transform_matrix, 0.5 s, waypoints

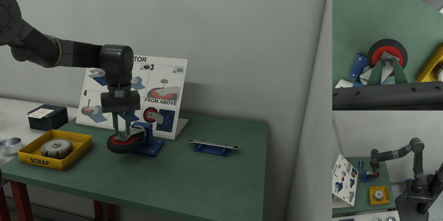R 566 12 107, 0 0 -100, -70 71 0, 23. Base. Camera -78 -539 518, 79 48 -38, 52 -85 0
matrix: -0.713 -0.701 0.000 0.566 -0.701 0.713 0.001 0.012 -0.001 0.000 -1.000 0.107; gripper: 0.023
base: 0.000 0.000 0.000

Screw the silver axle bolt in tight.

matrix: 0.277 -0.961 -0.004 0.566 -0.961 -0.277 0.000 0.012 -0.001 0.004 -1.000 0.107
